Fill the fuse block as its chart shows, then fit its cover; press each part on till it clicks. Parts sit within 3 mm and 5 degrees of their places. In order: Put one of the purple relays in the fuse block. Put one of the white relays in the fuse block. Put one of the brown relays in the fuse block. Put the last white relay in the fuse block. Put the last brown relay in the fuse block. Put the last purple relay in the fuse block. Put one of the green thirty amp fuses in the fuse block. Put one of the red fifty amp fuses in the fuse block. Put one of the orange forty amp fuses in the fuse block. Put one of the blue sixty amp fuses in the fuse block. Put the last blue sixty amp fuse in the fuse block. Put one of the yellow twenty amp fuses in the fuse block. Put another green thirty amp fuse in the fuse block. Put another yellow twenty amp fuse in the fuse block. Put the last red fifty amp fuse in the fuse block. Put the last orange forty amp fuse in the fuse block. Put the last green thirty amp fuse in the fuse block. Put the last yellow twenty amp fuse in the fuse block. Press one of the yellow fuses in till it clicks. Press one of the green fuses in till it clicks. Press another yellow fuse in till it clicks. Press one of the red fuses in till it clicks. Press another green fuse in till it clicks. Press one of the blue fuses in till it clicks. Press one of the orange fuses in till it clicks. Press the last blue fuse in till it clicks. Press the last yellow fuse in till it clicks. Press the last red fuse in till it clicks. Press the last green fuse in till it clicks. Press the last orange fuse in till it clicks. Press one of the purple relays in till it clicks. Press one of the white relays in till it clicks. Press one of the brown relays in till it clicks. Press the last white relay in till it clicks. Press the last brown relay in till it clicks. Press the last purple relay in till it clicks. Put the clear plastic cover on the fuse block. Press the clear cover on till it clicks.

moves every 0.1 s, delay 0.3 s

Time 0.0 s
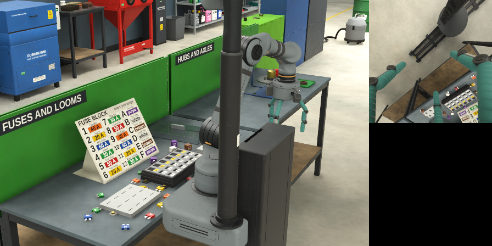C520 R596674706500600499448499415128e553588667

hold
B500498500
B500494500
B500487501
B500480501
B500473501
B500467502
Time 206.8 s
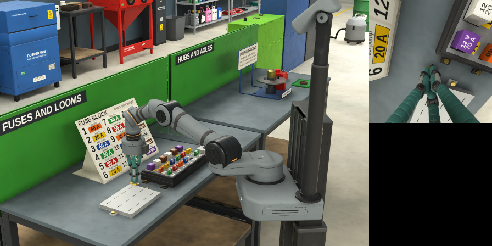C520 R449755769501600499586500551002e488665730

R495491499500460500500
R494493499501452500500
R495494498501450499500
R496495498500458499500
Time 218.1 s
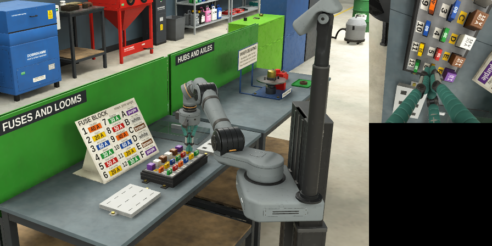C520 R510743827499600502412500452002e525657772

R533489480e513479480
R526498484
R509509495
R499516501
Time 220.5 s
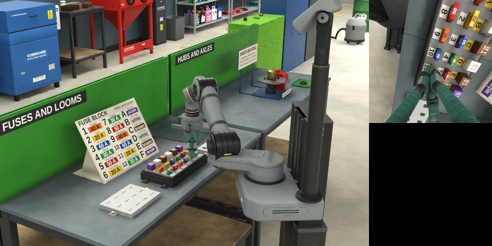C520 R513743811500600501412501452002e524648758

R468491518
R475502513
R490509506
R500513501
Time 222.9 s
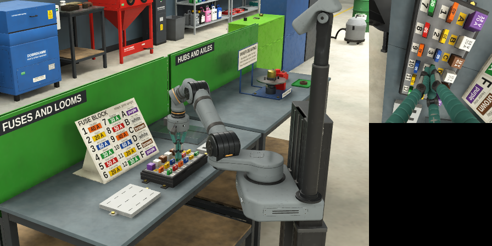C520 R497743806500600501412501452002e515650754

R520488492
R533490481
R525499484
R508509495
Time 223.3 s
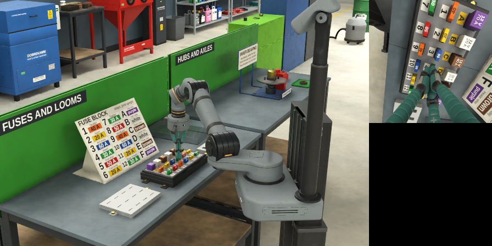C520 R498742807501600500412501452002e516649754

R500516501
R499517501
R501501499
hold
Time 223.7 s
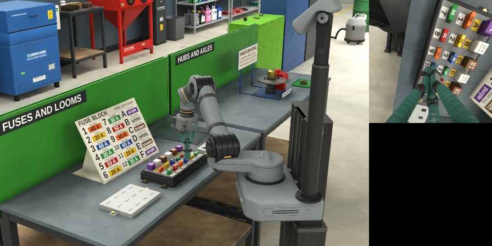C520 R507741801501600500412501452002e521644749

hold
hold
R500500500
R500498500
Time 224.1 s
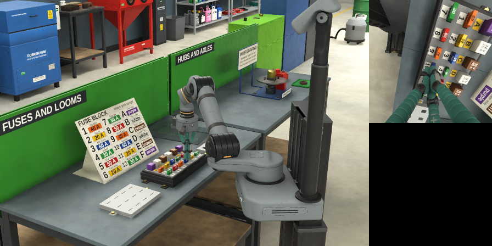C520 R507742801501600500412501452002e521644749

R499494500
R499492501
R500495501
hold
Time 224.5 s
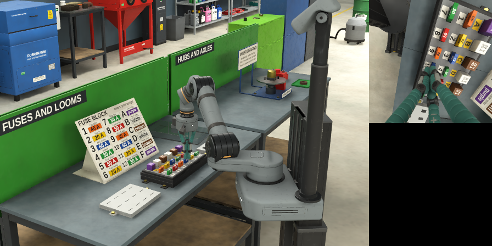C520 R507741801501600500412501452002e521644749

R500500500499500501500
hold
R500500500500500500500
hold
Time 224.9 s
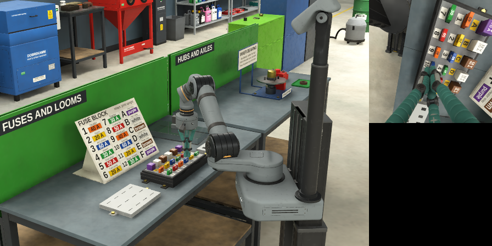C520 R507739801501600500412501452002e521643749

hold
R500504500
R500507500
R500508500
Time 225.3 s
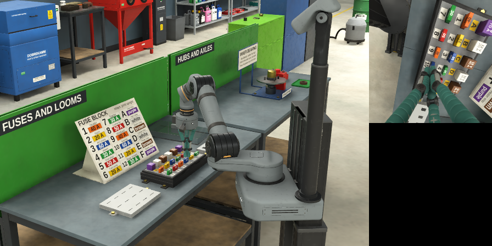C520 R507739801501600499412500452002e521643749

R500509500
R500511500
R500516499
R500517499
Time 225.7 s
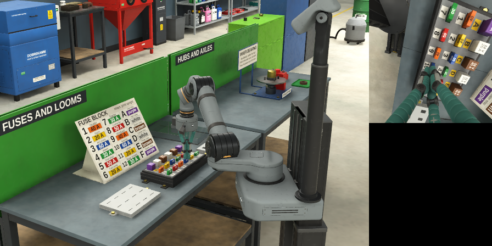C520 R507742801501600499412500452002e521644750

R500516499
R500515499
hold
hold
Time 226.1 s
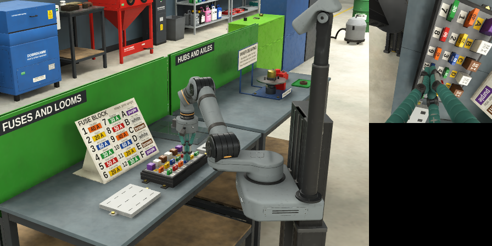C520 R507743801500600501412500452002e521645750

R500503499
R498492496
R488488479
R479490464
R483500471
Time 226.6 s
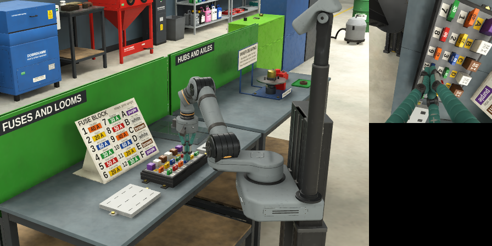C520 R507743801500600500412500452002e521645750

R494508490
R501514502
R501516502
R501517501
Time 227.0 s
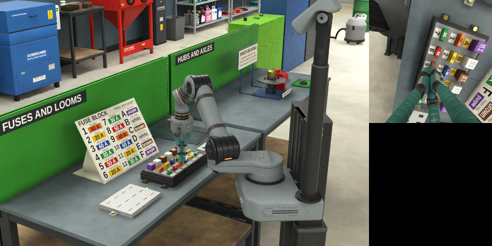C520 R500740790501600500413501451002e517641741

R500515501
hold
hold
R500503501
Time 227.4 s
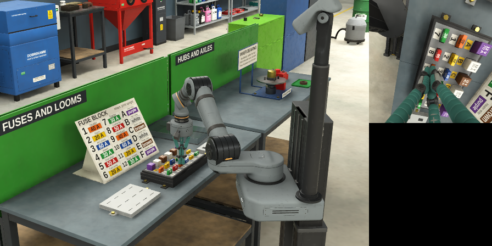C520 R500743790500600500413500452002e517642742

R497492503
R482488512
R469491519
R475501514
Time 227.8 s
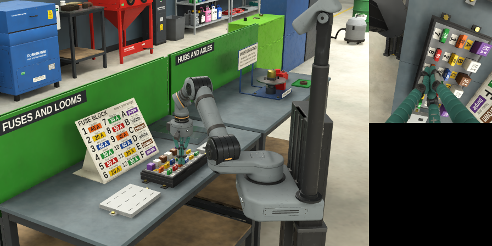C520 R500743790500600500412500452002e517642742

R490509507
R499513501
R501517499
R499519500
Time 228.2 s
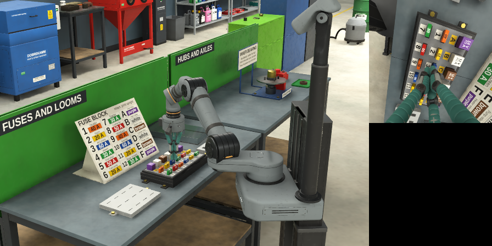C520 R491741796502600499412501452002e512645746

R499516500
R499515500
hold
hold
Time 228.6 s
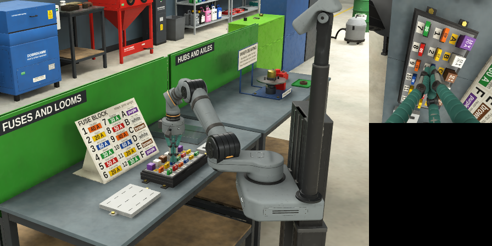C520 R491743796501600500412501452002e512647747

R499503501
R498492498
R488488481
R480490464
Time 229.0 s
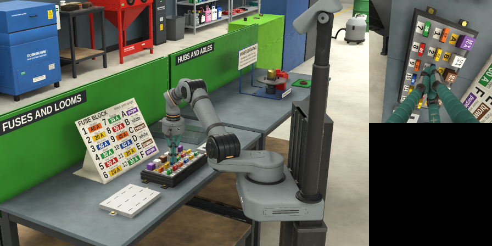C520 R491743796500600501412500452002e512647747

R484500470
R494509489e496505491
R501515502
R501516502
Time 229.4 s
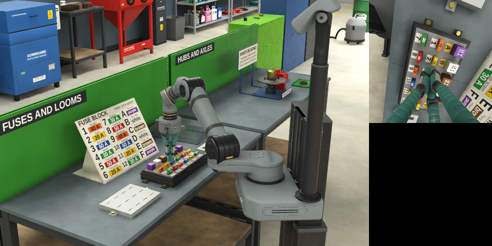C520 R487740789500600500412500452002e510643741

R501518502
R501517502
R501515502
hold
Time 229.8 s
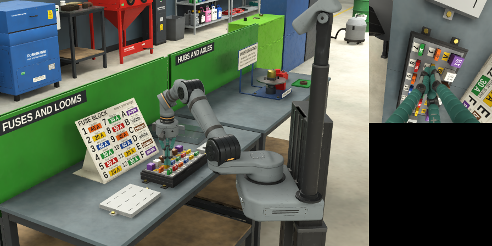C520 R485743786500600500413500452002e509645739

hold
R501503502
R504492501
R519488492
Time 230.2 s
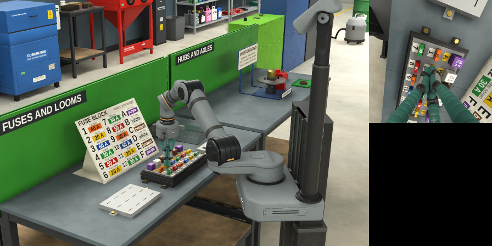C520 R485743786500600500412500452002e509645739

R533491481
R525499484
R509508494
R500515501
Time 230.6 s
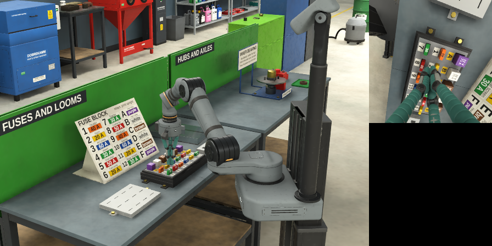C520 R490741784501600500412501452002e511642737

R499517501
R500517501
R500516501
R499515501
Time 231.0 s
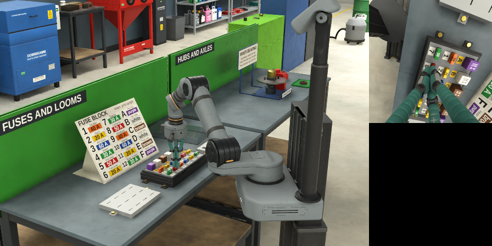C520 R495742780501600500412500452002e514640734

hold
hold
R499503501
R497492497
R487488481
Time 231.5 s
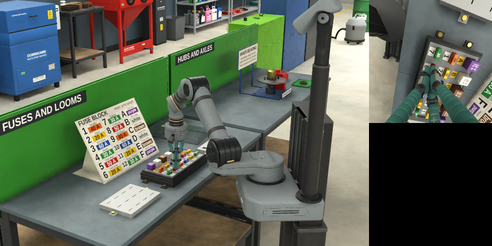C520 R495743780500600500412500452002e514640734

R480490464
R484500471
R493509490
R500515502
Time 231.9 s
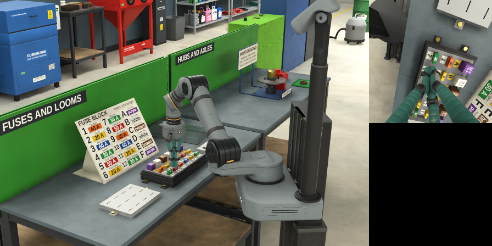C520 R491740775501600499413500452002e514638731

R501516502
R501517501
R501515501
R501515502
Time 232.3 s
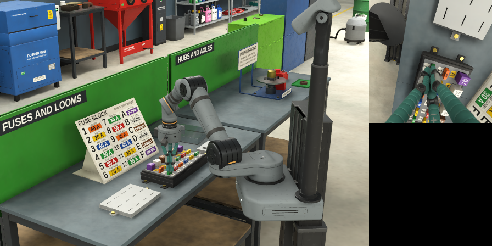C520 R488743770500600499412500452002e511638726

hold
hold
R500503502
R497492503
R482488512
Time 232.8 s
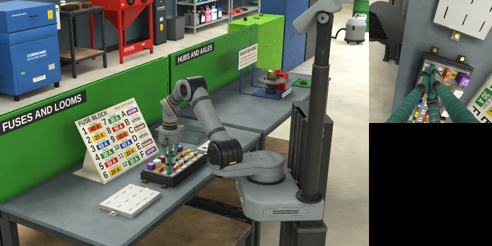C520 R488743770500600500412500452002e511638726

R469490519
R475501515
R490510507
R500514500
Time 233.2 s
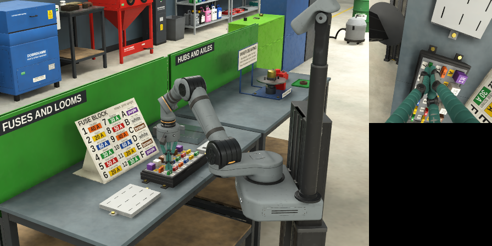C520 R485741772501600500412501452002e510638728

R501515498
R500517499
R500515499
R501515499
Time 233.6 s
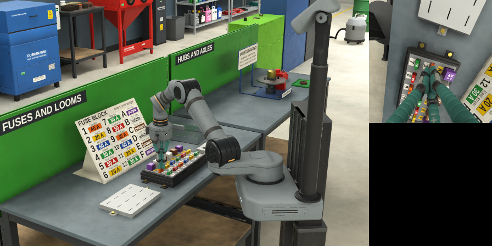C520 R479742776501600500412501452002e506642732

hold
hold
R501499499
R497486502
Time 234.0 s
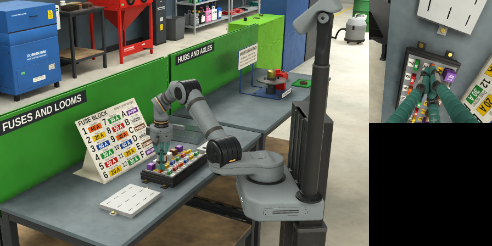C520 R478743776500600501412500452002e506643732

R476482515
R459488524
R467503519
R487513508
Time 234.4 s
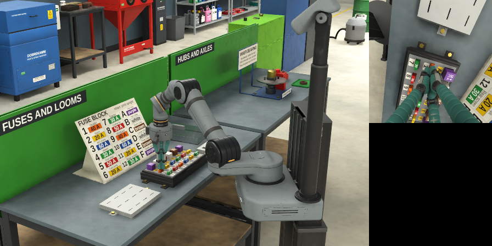C520 R478741777501600500412501452002e506642732

R498515501
R501517499e498511500
R501519500e499511499
R500518500
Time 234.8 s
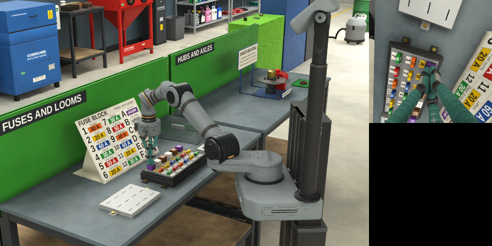C520 R466741783502600499412501452002e499649739

hold
hold
R501502501
R503489504
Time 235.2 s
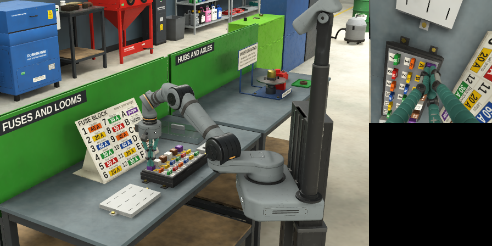C520 R466742783500600501412500452002e499651739

R513485521
R522489535
R518502529
R505513511
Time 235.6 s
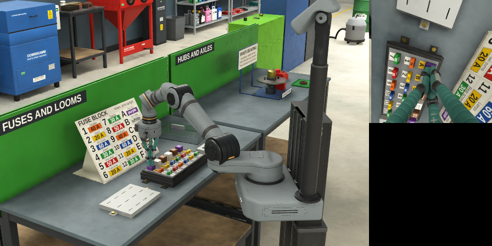C520 R466741784501600500412501452002e499649739

R498517499
R499517498
R499519499
R499519499
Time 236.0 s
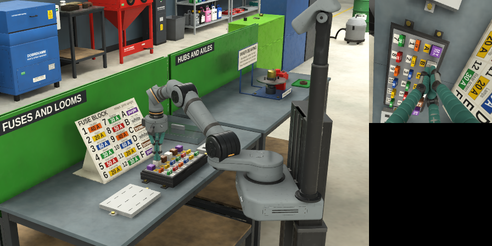C520 R473741794501600499412500452002e503651747

hold
hold
R499502498
R501490502
